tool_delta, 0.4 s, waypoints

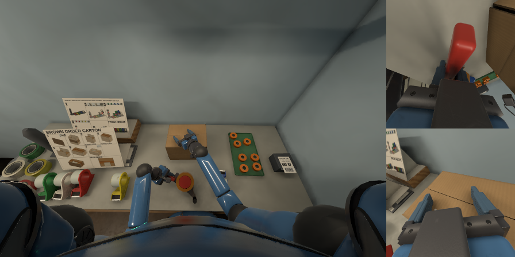R -74 694 489, -51 37 78, 84 0 55, 94. L -141 820 256, 43 89 15, 52 -38 77, 26. Base. Head 0 52. Camera 904, 0 79 62, 100 0 0

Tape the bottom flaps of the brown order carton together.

R489500503500496500500 L494526484481505528474 B500500500
